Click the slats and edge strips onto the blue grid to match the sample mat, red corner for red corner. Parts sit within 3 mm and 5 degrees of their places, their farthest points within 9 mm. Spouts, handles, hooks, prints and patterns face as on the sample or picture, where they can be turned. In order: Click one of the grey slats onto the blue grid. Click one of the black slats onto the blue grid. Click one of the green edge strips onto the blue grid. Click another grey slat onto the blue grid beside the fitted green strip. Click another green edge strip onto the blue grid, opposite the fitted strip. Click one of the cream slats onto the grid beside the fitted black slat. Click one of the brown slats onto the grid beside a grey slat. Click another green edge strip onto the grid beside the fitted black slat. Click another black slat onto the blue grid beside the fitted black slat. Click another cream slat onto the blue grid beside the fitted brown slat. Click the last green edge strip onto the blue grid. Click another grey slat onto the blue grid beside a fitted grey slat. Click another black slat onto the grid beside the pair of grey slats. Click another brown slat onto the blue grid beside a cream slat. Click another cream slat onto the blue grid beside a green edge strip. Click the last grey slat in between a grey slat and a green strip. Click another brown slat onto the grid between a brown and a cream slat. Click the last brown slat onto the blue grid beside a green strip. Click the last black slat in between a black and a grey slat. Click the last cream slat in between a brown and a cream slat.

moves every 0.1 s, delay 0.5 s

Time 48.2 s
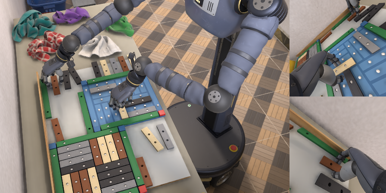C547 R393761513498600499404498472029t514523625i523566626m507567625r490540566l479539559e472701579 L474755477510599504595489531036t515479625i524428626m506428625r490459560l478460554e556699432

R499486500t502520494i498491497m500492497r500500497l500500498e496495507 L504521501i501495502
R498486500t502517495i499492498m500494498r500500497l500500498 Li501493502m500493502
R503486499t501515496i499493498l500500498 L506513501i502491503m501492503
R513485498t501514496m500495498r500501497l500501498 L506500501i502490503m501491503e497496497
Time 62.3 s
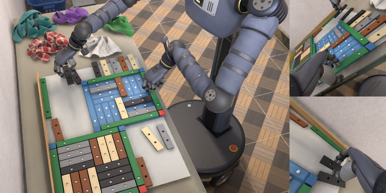C547 R411751519501600501409501459023t515527624i524564625m507565625r490541558l478541553e476701598 L505757503508600504595491530029t514477625i522433624m506432624r490459563l478460557e556701434

R537499487500481500500t502516496i499491497m500493498 L499483483500497499500i501497500m500497500
R537499487500481500500t502518495i499490497 L499486471500496501500i499502499m499501499
R537500487499481500500t502520494i498489496m499492497 L499491462500496502500m500503499l500501501
R537500487499481500500 L497495456499495502500i499503500e521483472
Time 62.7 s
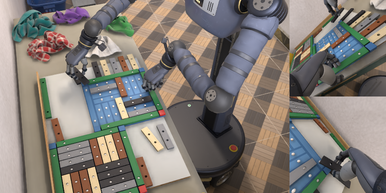C547 R428749513499600500426499432023t515526624i524564625m506565625r490542556l478542551e478700604 L507756503510599503595489529035t515477625i524428626m507428626r490460565l479460559e555701433

R536500488499481500500 L497499453499495501500e522481473
R535500488499481500500t503520494 L497500452499495501500m500501500e525482475
R536500488499481499500t503521493i499488496m500491496 L498500452499495502500e526482477
R537500487499481499500 L498500452499495502500
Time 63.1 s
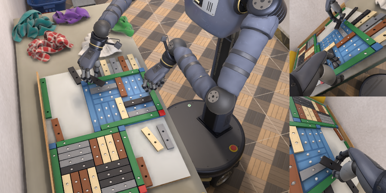C547 R442749508498600499446498416023t515527624i524564625m507565625r490543556l478542551e479699606 L506751494510599504594490533037t515478625i525426626m506426626r490460565l479460559e560696425

R537500487499481500500 L497500451499495502500
R536502487499481500500t503523493i498488496m500491497 L497501452499495502500
R535505488499481500500 L498503453499495502500
R532509489499481499500 L498507457499495502500e517488491
